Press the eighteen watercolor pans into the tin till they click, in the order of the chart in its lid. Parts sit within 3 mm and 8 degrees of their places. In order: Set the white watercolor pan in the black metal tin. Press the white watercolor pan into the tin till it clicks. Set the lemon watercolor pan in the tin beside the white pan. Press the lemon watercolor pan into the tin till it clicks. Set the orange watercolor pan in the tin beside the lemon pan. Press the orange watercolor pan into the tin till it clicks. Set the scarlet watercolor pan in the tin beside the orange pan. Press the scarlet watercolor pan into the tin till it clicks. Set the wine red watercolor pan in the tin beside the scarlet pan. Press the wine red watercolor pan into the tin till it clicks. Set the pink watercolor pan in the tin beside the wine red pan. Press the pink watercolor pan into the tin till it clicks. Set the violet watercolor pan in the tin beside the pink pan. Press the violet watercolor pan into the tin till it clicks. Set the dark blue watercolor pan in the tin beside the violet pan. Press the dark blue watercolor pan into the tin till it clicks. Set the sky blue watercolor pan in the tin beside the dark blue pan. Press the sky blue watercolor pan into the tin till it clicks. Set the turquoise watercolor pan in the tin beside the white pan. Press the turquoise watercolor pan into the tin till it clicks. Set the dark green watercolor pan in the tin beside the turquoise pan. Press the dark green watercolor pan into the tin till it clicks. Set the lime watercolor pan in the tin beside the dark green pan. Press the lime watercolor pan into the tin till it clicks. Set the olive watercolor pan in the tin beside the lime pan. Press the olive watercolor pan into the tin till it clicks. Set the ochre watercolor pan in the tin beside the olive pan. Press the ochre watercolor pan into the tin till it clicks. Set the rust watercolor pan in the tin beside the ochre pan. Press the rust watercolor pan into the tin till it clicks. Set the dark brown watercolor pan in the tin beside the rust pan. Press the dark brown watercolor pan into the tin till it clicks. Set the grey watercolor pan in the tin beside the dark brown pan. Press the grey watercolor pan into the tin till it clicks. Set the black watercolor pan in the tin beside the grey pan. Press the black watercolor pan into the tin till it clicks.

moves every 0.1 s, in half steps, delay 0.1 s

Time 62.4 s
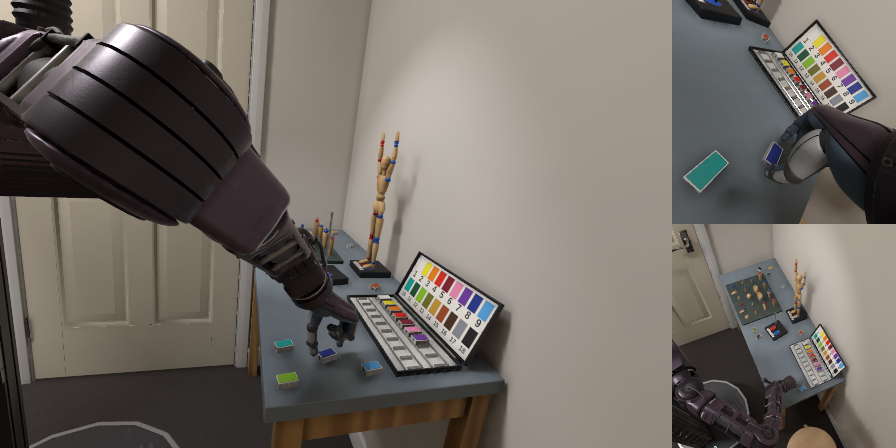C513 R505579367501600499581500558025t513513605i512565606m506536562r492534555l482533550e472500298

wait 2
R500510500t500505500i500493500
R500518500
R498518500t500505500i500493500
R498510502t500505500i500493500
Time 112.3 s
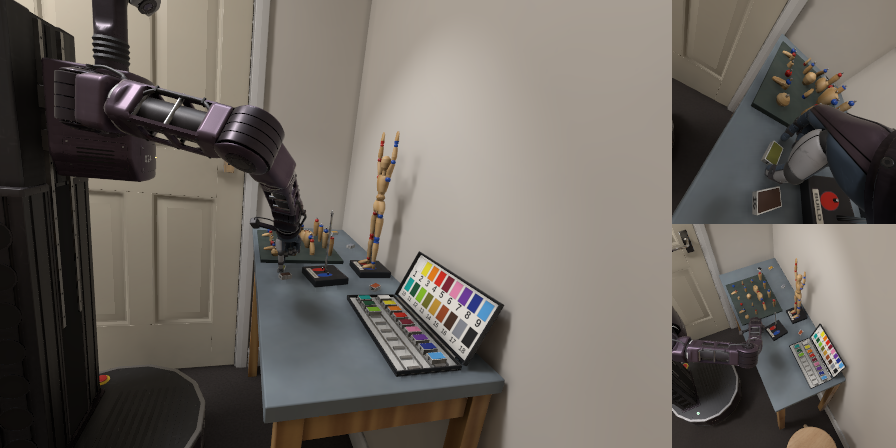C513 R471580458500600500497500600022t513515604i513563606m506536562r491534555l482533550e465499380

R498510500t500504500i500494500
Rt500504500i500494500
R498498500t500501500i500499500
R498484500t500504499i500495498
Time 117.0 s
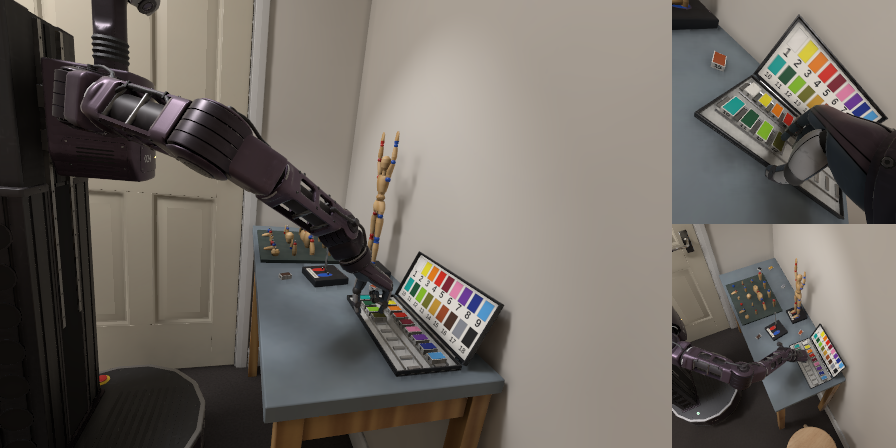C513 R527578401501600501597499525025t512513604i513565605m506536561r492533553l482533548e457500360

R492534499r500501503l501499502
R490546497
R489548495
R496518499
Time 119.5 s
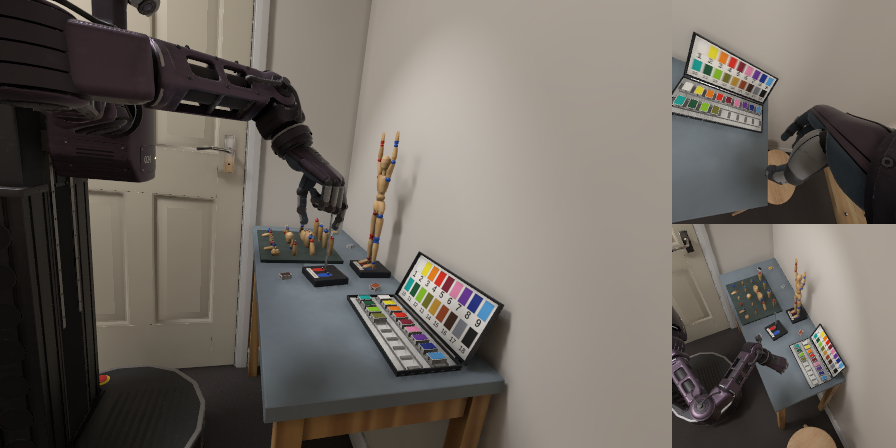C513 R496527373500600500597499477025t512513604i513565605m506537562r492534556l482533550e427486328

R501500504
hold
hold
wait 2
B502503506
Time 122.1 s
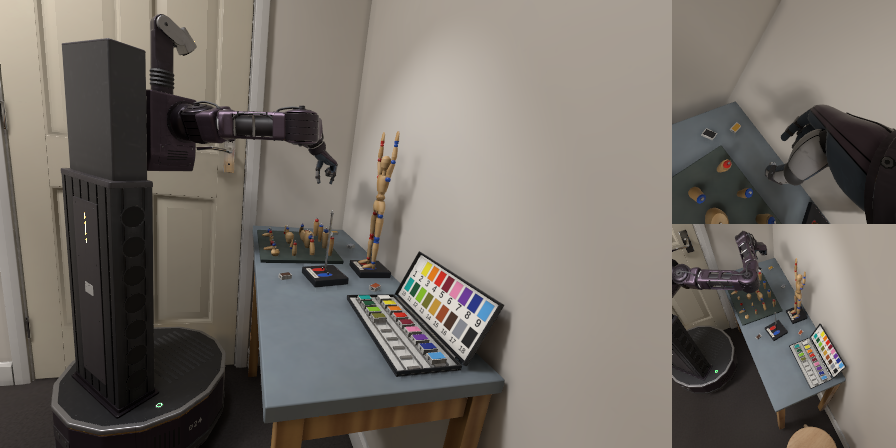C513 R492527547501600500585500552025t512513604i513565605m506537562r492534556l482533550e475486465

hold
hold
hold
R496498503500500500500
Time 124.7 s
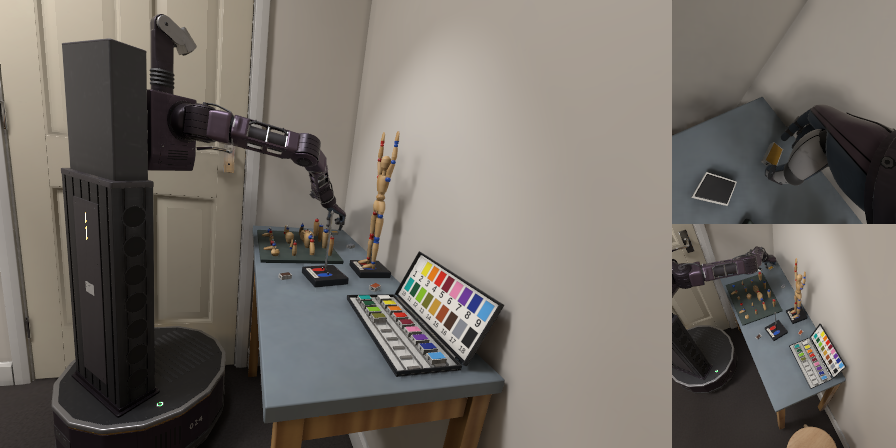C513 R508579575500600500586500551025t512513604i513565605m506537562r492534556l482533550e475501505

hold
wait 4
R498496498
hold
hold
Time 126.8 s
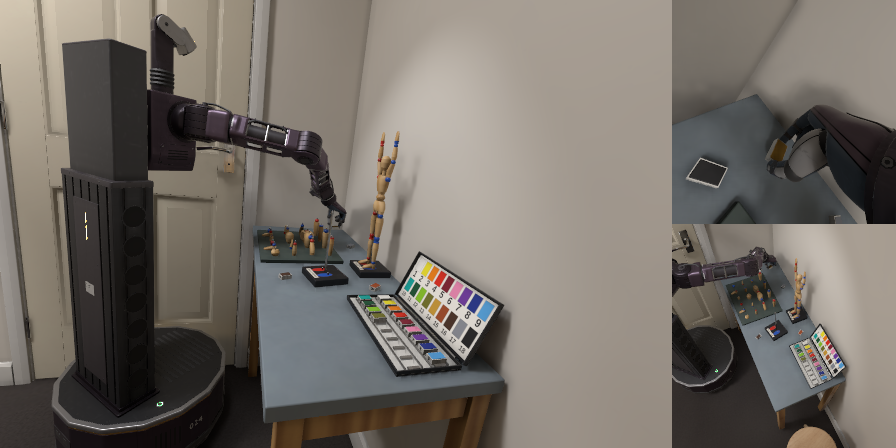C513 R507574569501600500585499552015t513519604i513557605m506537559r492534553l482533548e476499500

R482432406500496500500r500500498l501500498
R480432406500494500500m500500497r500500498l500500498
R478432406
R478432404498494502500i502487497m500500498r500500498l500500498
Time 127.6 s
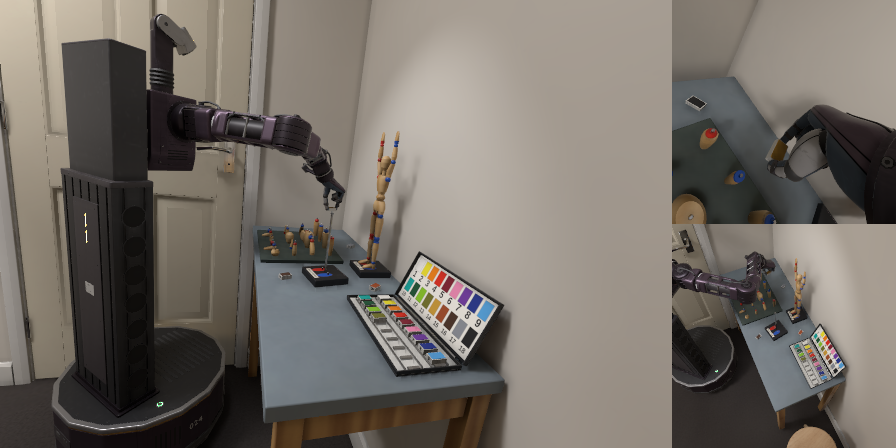C513 R501547532501600501582499558015t512520604i512557605m506537554r492534549l483533544e470493455

R478434404e435532412
R478432404498494502500
R478434404498494502500e431514427
R479438408r500501499l500501499e432494435
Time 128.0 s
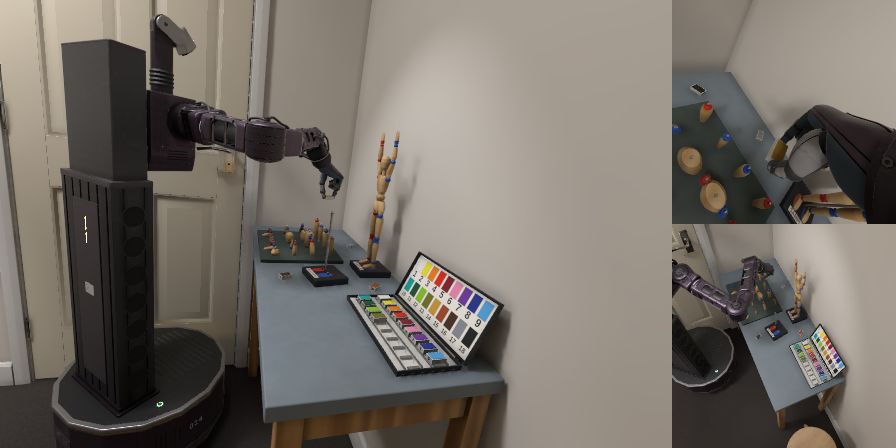C513 R497534513501600501580499560015t512520604i512557605m506538553r491534548l482534543e458498436

R483450428498496500500e447480453
R489466453e463476469
R495484480e482484484
R499494496
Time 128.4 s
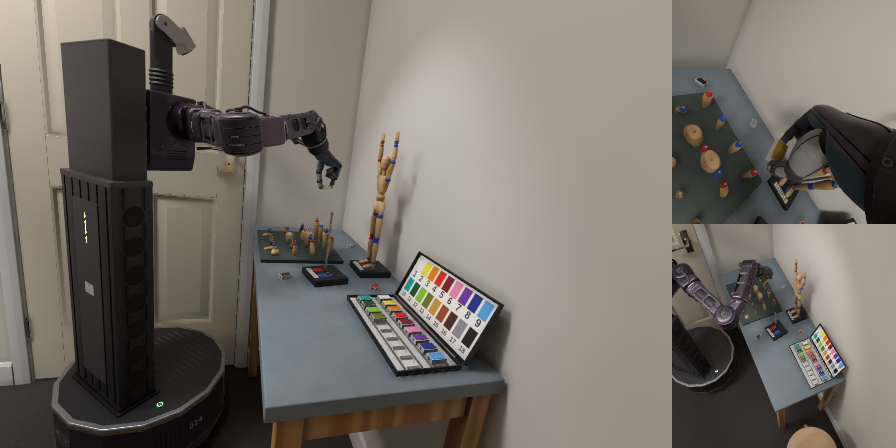C513 R494526499501600500578499562015t512520604i512557605m506538553r491535547l482535543e447496426

hold
hold
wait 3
R499500504
hold
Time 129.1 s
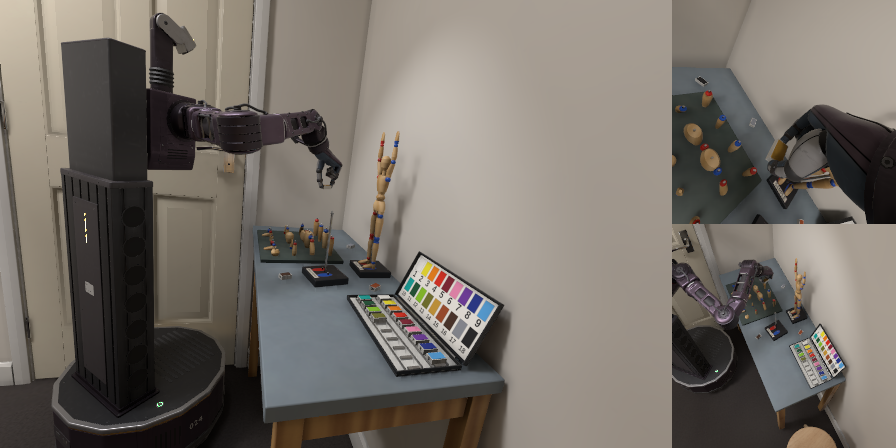C513 R495525499500600500578500562015t512520604i512557605m506538553r491535547l482535543e446495425

hold
R500500502
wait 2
R498500502 B500498497
B499494487
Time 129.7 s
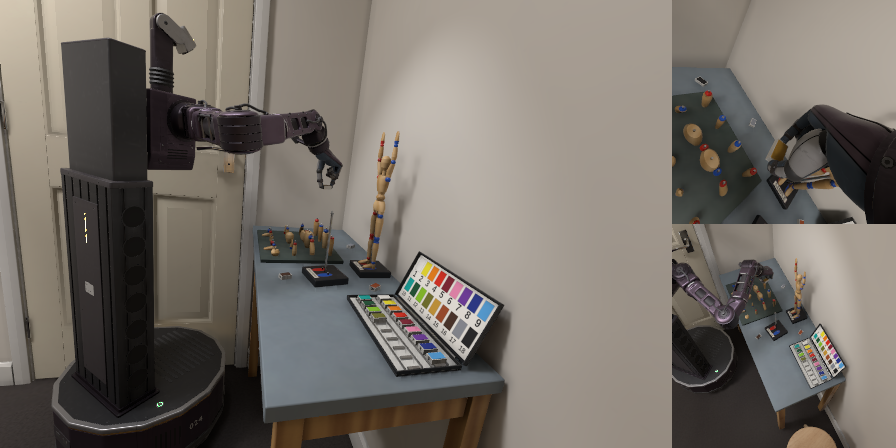C513 R495525499500600500578500562015t512520604i512557605m506538553r491535547l482535543e446495426

B497488472
B495481457
B494475444
B493472435
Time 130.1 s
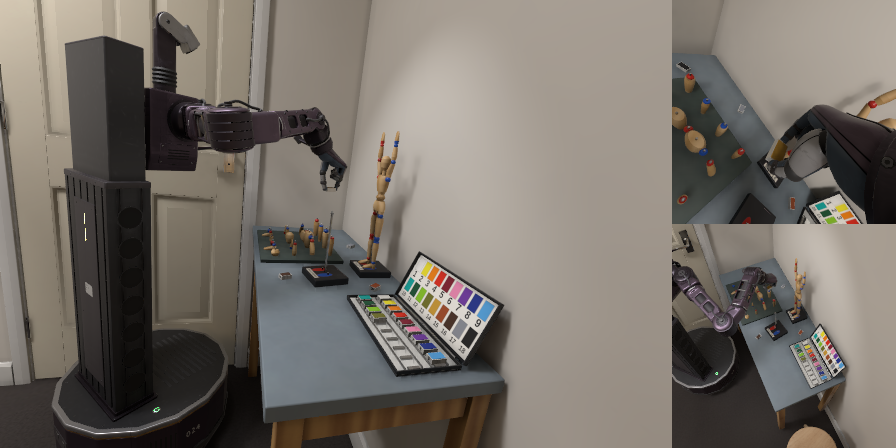C513 R499525482500600500584500554015t512520604i512557605m506538553r491535547l482535543e445495416

B492469429
B491468427
B491468427
B491469429
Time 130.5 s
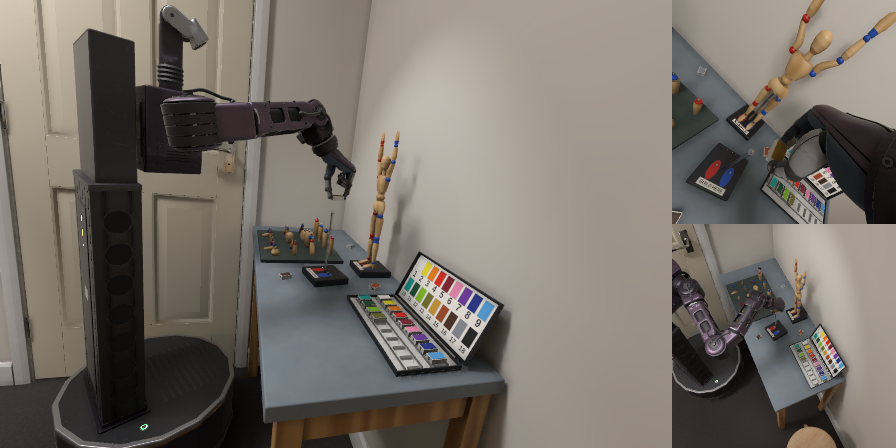C513 R504526443500600500593500536015t512520604i512557605m506538553r491535547l482535543e437495390

B493473437
B494477447
B496483460
B497489474
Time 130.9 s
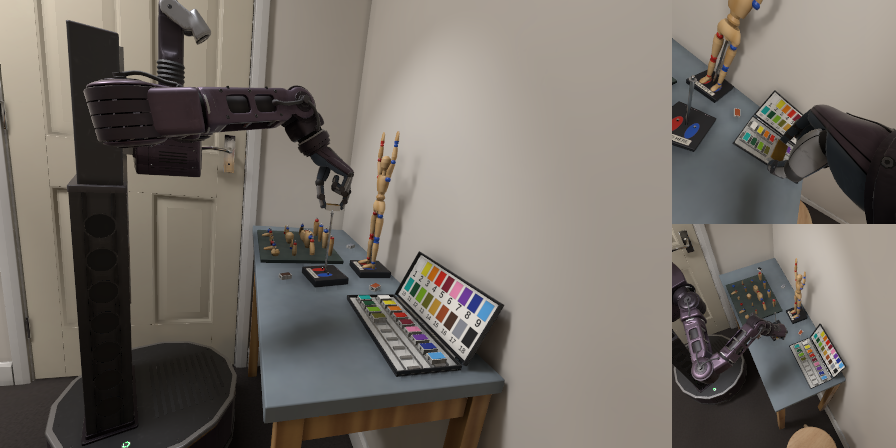C513 R500526409500600500598500519015t512520604i512557605m506538553r491535547l482535543e424495368

B499495487
hold
hold
hold
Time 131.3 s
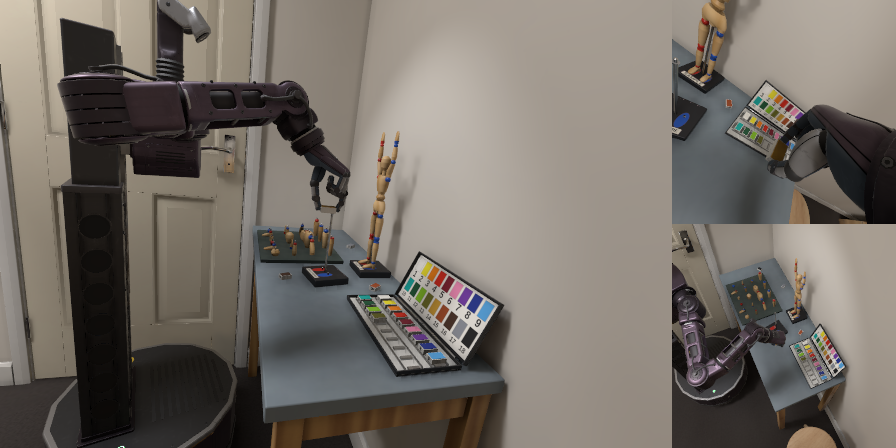C513 R499525403500600500599500515015t512520604i512557605m506538553r491535547l482535543e421495362

hold
hold
hold
hold
R512516500
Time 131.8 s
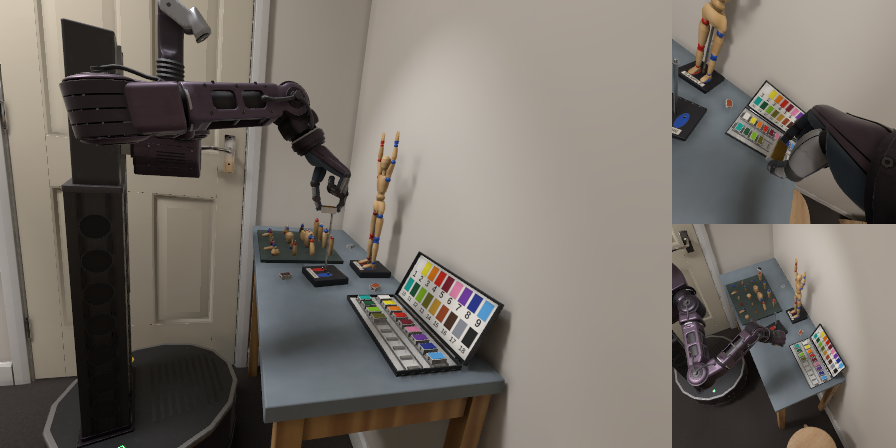C513 R499526403500600500599500515015t512520604i512557605m506538553r491535547l482535543e421495363

R526536496500498500500
R541560492500496500500
R551574491500494500500
R557582490500494500500
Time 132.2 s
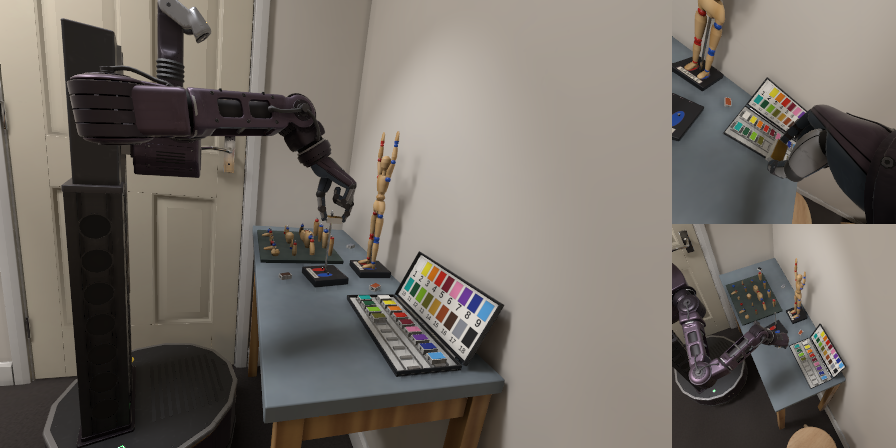C513 R504532402500600500599500517015t512520604i512557605m506538553r491535547l482535543e423494363

R559584489500494498500e552504513
R559586489500494498500e559506516
R559584489498494498500e559502518
R559586487498494500500
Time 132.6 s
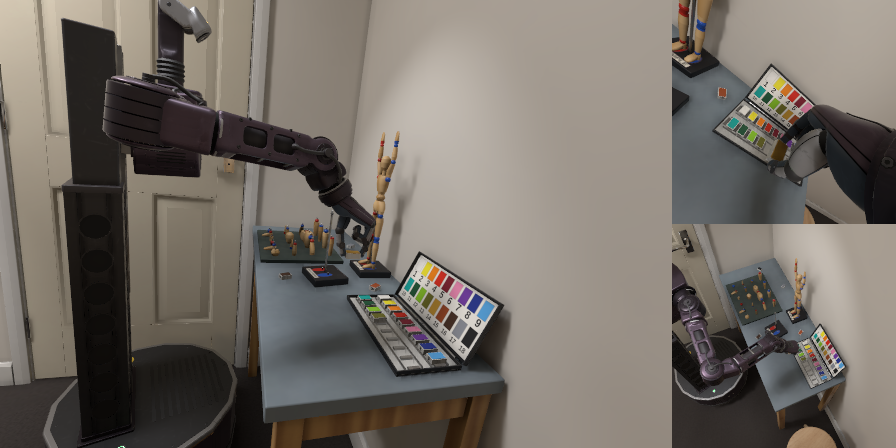C513 R515549400500600500598500521015t512520604i512557605m506538553r491535547l482535543e433494365

R559584487500494498500
R559584489500494498500
R557582490
R547566491500496500500
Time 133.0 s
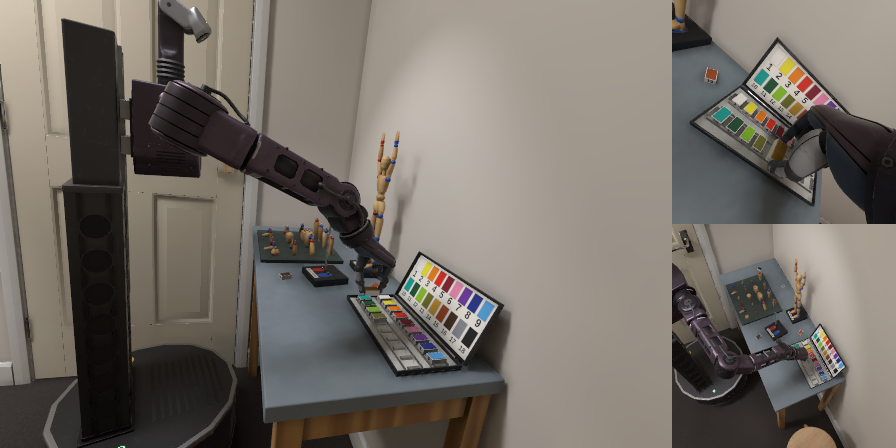C513 R527566397500600500597500525015t512520604i512557605m506538553r491535547l482535543e447494371

R533548493
R518534495
R506526499498500498500
R500514502
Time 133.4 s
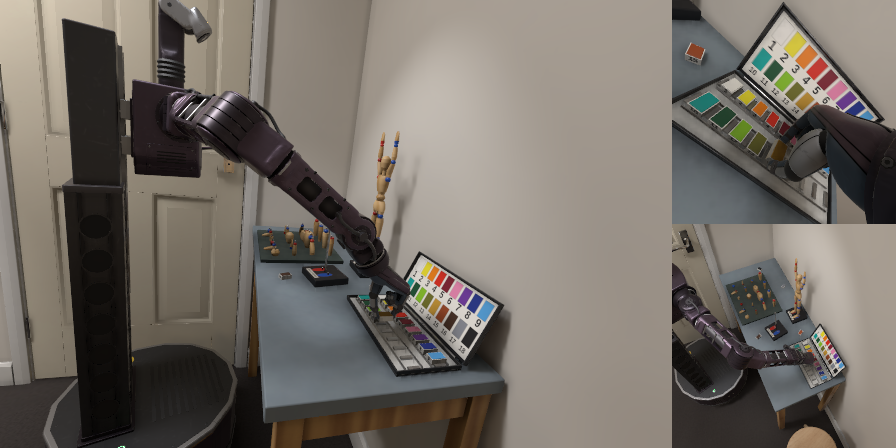C513 R534577395499600500596500527015t512520604i512557605m506538553r491535547l482535543e459495379

hold
hold
hold
hold
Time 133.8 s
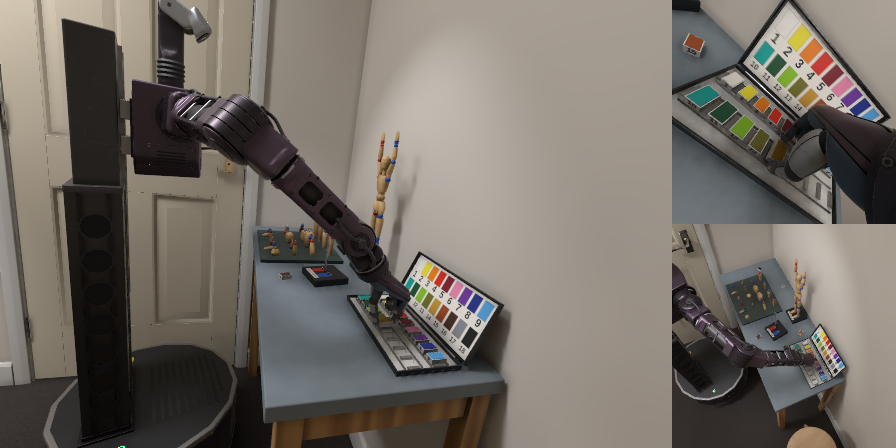C513 R535579395500600500596500527015t512520604i512557605m506538553r491535547l482535543e460495380

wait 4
R495498505
hold
hold
hold
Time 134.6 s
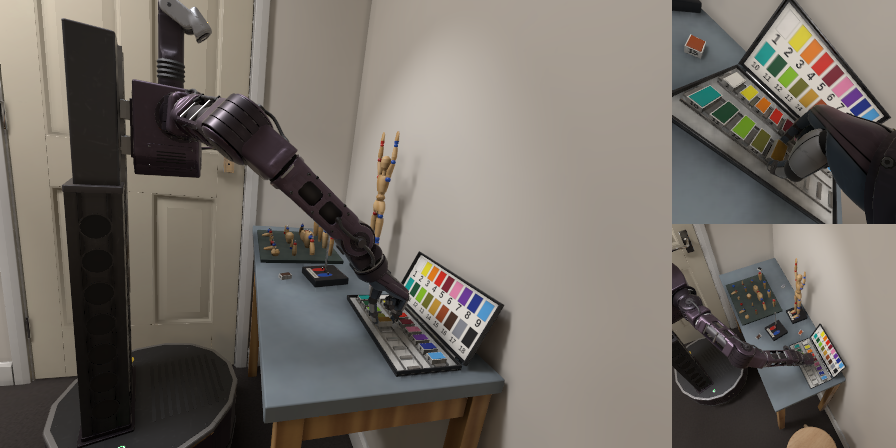C513 R534579396500600500596500527015t512520604i512557605m506538553r491535547l482535543e460495379

R497504505t500506499i501494499
R497510505t500499500i500499500
Rt500498500i500502500
R496500503t500496500i500504500
R496486503t500494500i500508500m500499502r500500501l500500501
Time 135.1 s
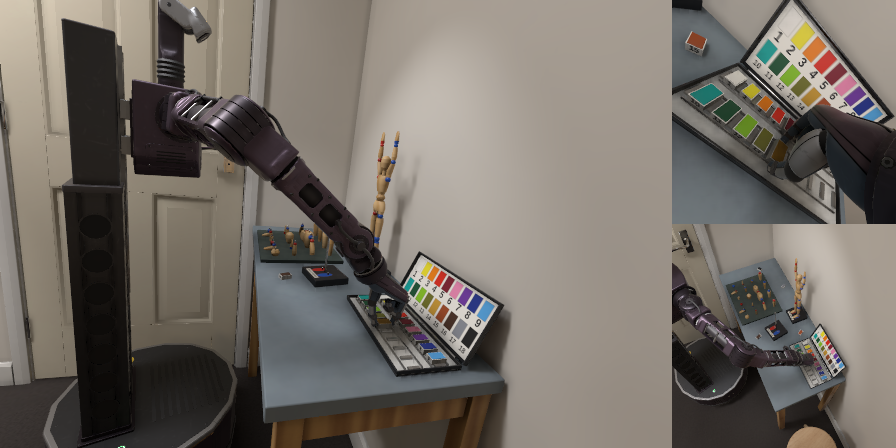C513 R534581396500600500596500527018t512518604i512559606m506538553r491535547l482535543e460496380

R492476501t500495500m500499506l500499504
R475478496t501497500i501504500m500498506r500499505
R459488494m499499506r500499504
R463498493i500499500m499500504l501498503
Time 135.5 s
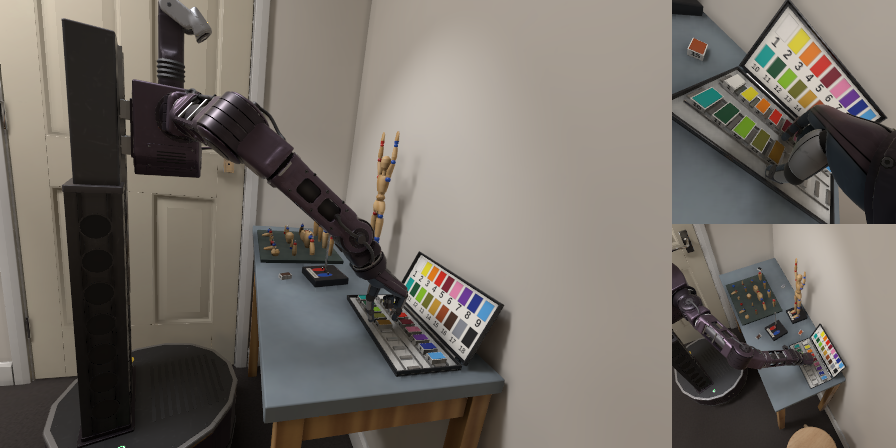C513 R532578395500600499596500527026t512513604i512566606m506536557r492535549l482534545e457495377

R480508499m500501503r500500502l501499503
R490524501m500501502
R492536501r500500502
R490546497l500500501
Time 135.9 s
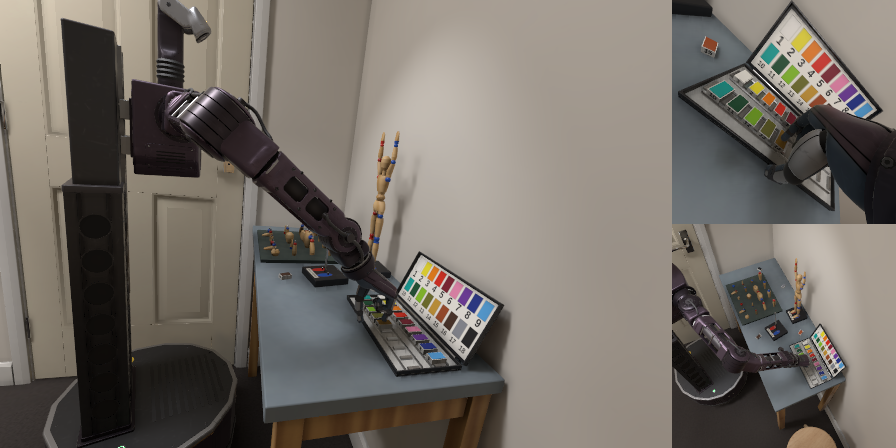C513 R528578394501600500596499527025t513513604i512564605m505537562r492534553l482533549e454495375

R490548497i501501500r500500502
R496518499
R501486504
R505474521497492508500i502498502
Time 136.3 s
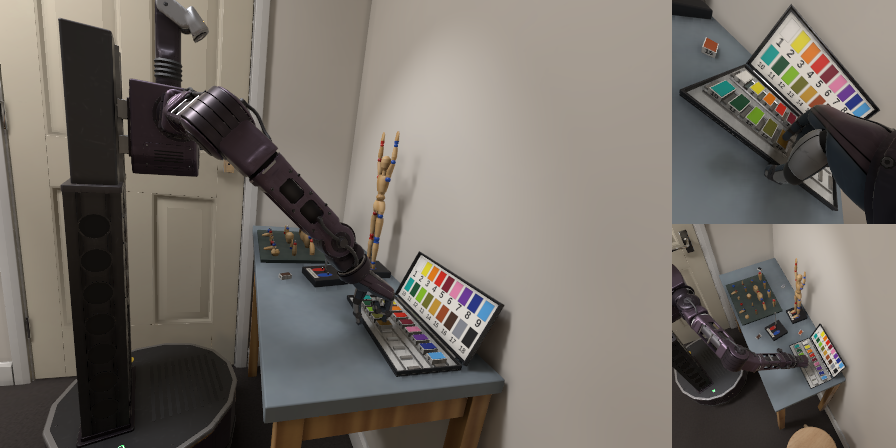C513 R527579394504600501596496527027t513513604i512567604m505537562r492534555l482533550e454495376

R507474548499480504500
R509482579498472502500i500499500
R515492605500468502500
R519498616500466500500
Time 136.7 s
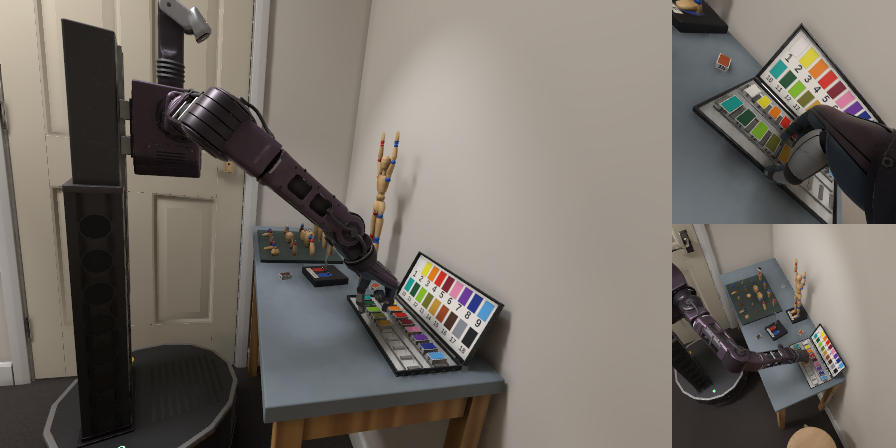C513 R529576402501600500593499537026t513513604i513565606m505537562r492534555l482533550e455494376

R517500617500464500500
R517498617500464500500
R517498617500464500500
R515506605500466500500
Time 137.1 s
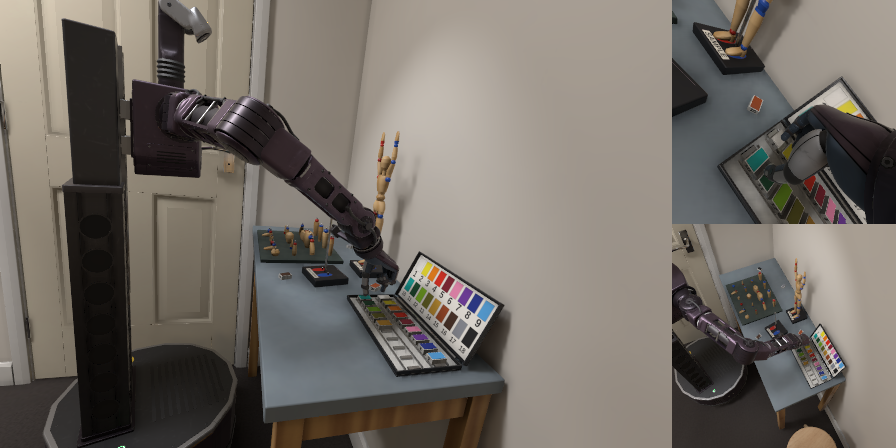C513 R532575425500600500581500559026t513513604i513565605m505537562r492534555l482533550e465495384

R511514587500468500500
R507516562500474500500
R504514540500482500500
R501508520502490498500
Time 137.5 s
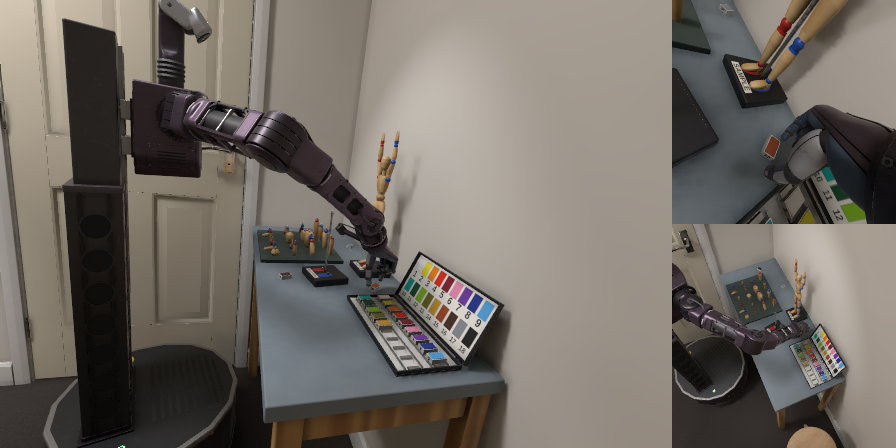C513 R535578442500600500566500575026t513513604i513565605m505537562r492534555l482533550e473498394

hold
R498498500
hold
hold
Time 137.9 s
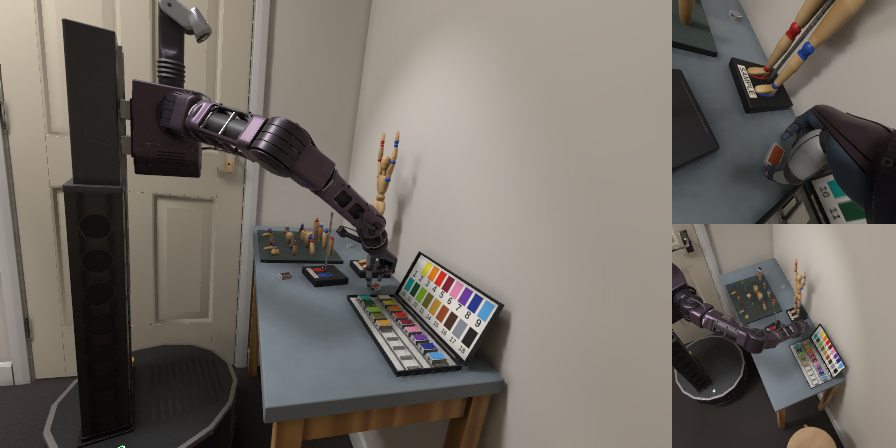C513 R535579445501600501563499578026t513513604i513565605m505537562r492534555l482533550e474500396

hold
hold
R498498498
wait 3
R500510500t500505500i500496500
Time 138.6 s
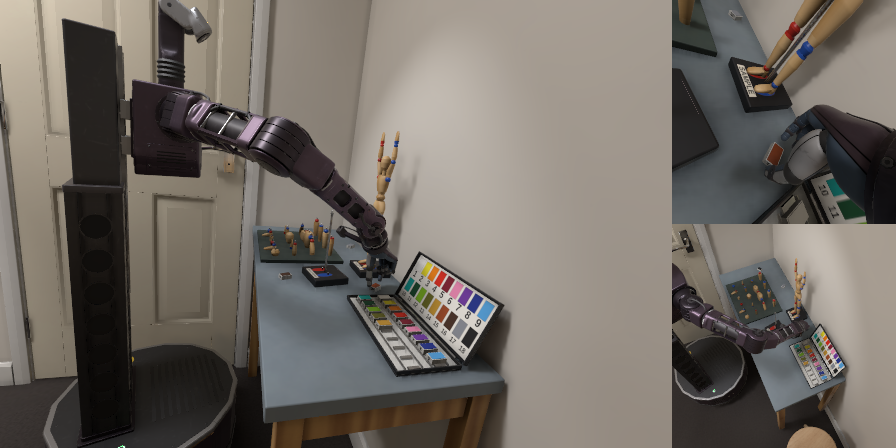C513 R535579444501600500563499578026t513513604i513565605m505537562r492534555l482533550e474500395

R502520498498502500500
R502520500t500505500i500496500
R500510500t500504500i500496500
Rt500504500i500496500
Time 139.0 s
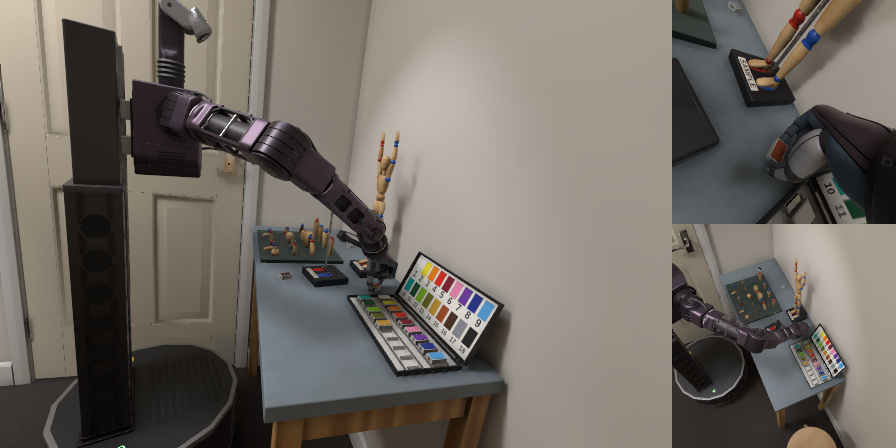C513 R536582444500600500564500577019t513518605i513561605m505537562r492534555l482533550e474502397

R496496501t500504500i500496500
R496482503t500501500i500499500
R496468499t500504499i500495499
R490464487500506500500t500509498i501491498m500500497r500500498l500500498
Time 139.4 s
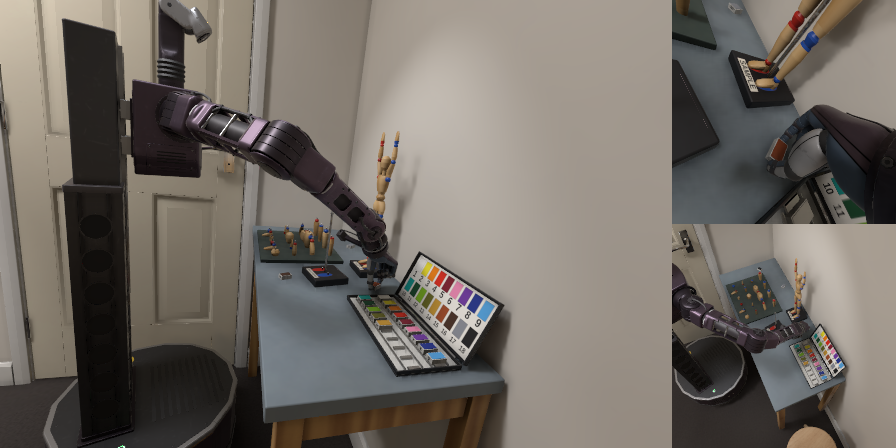C513 R536581444500600500563500577017t513519605i513560605m505537562r492534555l482533550e474501396

R481466468500512500500t500512497i501488497l501500498
R479470436500522500500t501511497r500500498
R483474410500530500500t501512497i501488497m500500497r500500498l501501498
R492484390502534500500r500500498
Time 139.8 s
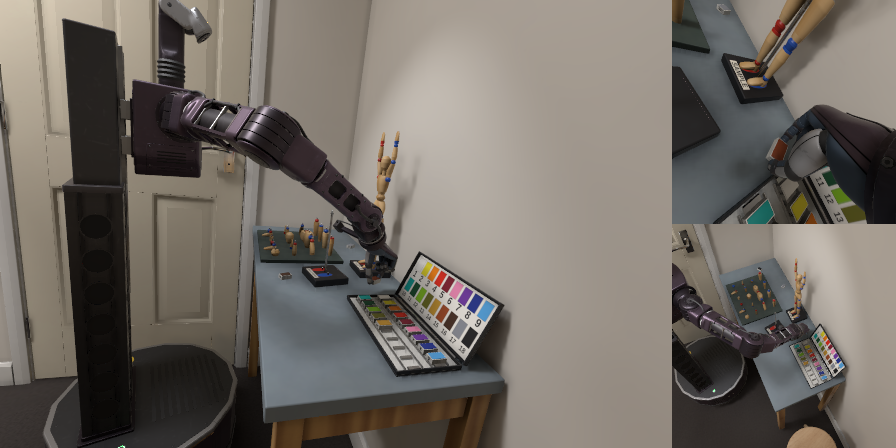C513 R533574435501600500571500570015t513521604i513558605m505537559r492534553l483533548e470497390

R500494387500536500500m500500497r500500498l500500498
R505502384500536500500m500500497r500500498l500500498
R508504388500536500500
R509508383500538500500m500500498r500500498l500500498
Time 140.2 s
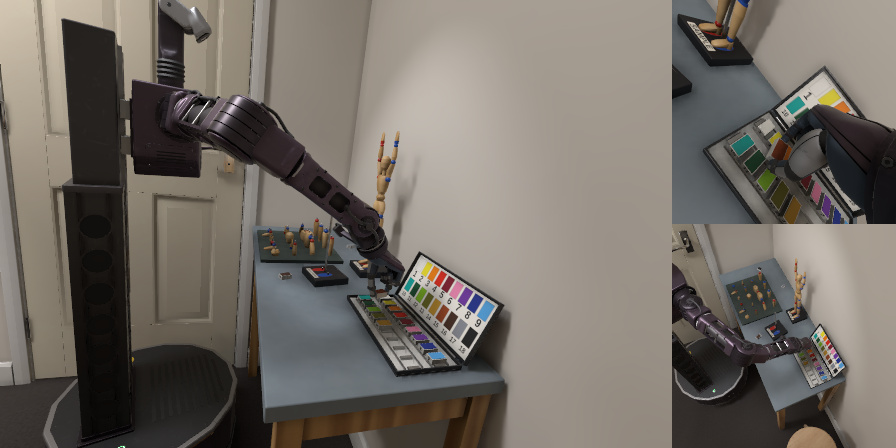C513 R534573412501600500586499551015t513521604i512558605m505537556r492534551l482533546e461495381

R508512388498536500500
R505514410498528500500i502488497m500501498r500501498l500501498
R503514439498520500500
R502516469
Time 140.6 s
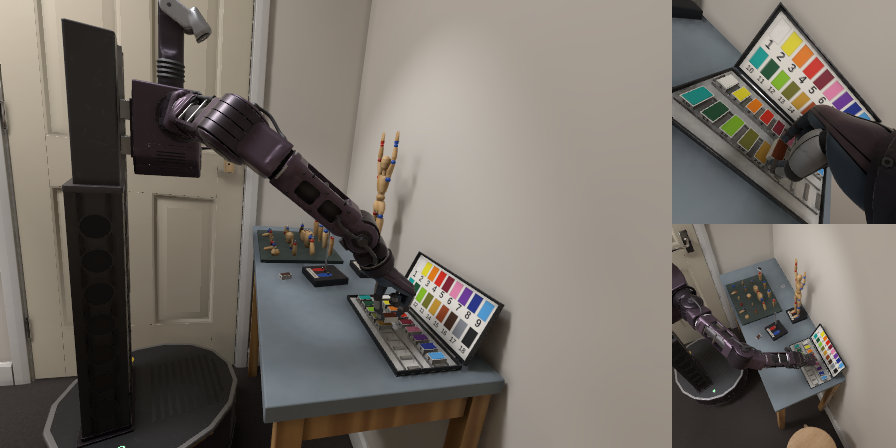C513 R536576391500600500595500530015t513521604i512558605m505537554r492535549l482534544e459495379

R499520490500504500500
R498514502r499501499l500501500
hold
hold
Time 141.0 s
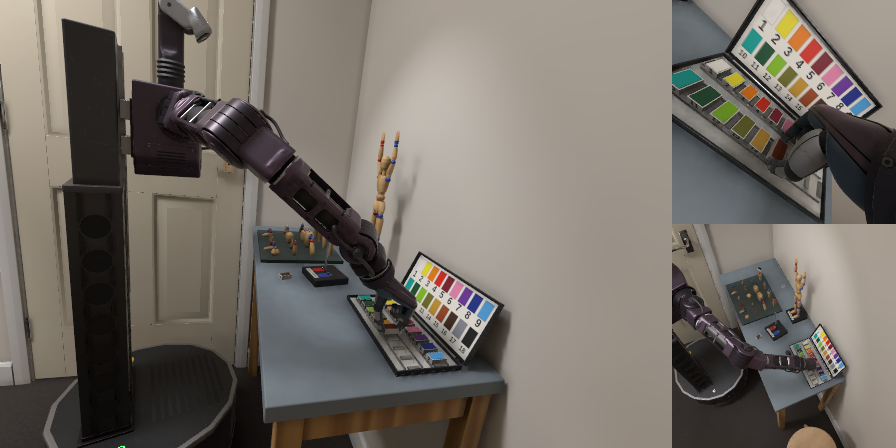C513 R536579389500600500596500527015t513521604i512558605m505538553r492535548l482535543e460497380

hold
hold
R498498502
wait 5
R499496504
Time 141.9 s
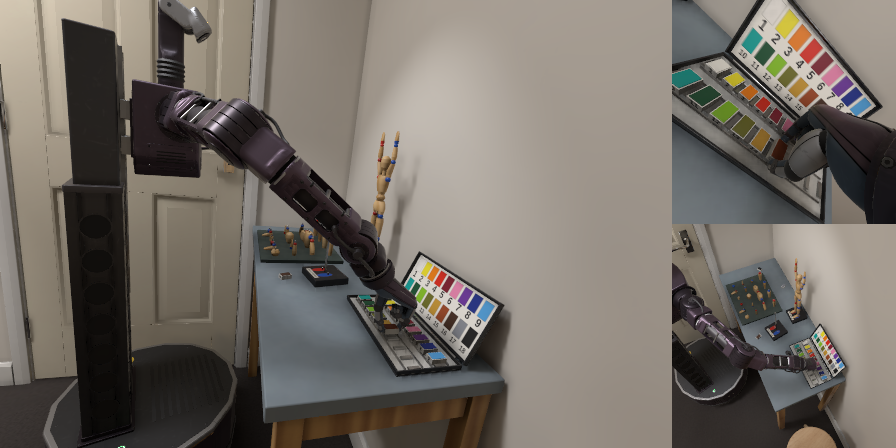C513 R536579389500600500596500527015t513521604i512558605m505538553r491536547l482535543e460497380

hold
hold
hold
R498506502t500506499i501494499
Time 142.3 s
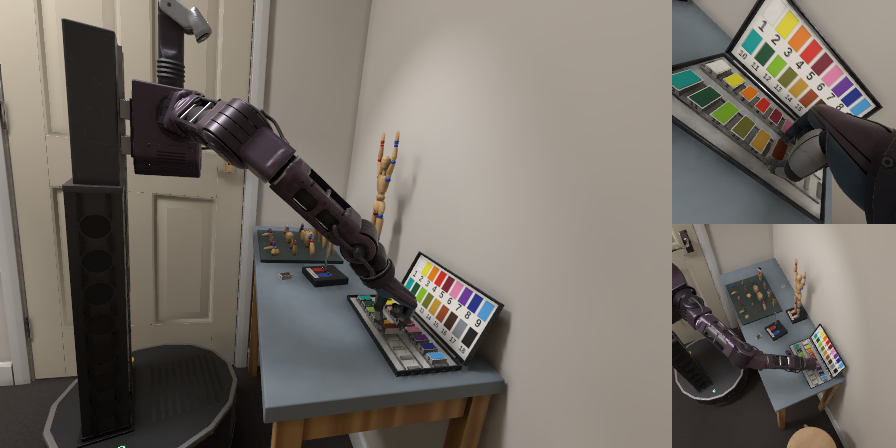C513 R536579389500600500596500527015t513521604i512558605m505538553r491536547l482535543e460497380

R498512502t500501500i500499500
R498510502t500498500i500502500
R499500504t500496500i500504500
R497484505t500494500i500506500m500499502r500500501l500500501
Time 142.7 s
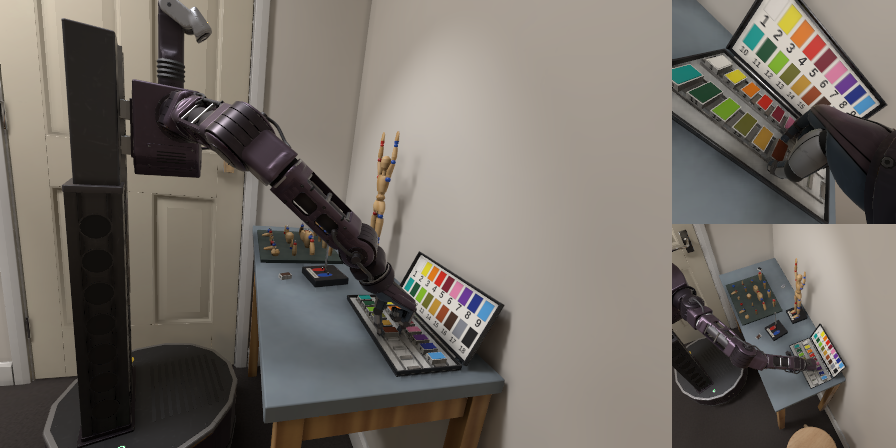C513 R536581389500600500596500527018t512519604i512560605m505538553r491536547l482535543e461498381

R494472501t500494500m500499506r500499504l500500503
R477474495t500496500i500503500m500498506r500499503l500499503
R459486494m500499506r500498505l501498505
R463500497m500500504l501498503
